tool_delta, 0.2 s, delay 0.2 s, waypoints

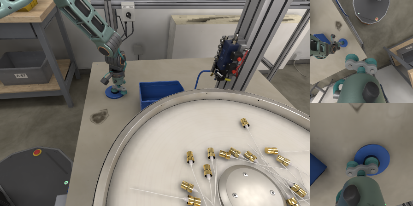R -150 574 655, -1 100 1, -97 -1 22, 0. L -382 148 685, 0 100 0, -80 0 60, 40. Camera 594, 3 70 71, 100 -4 0

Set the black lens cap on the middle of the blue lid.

R499500500502500499540 L500500500
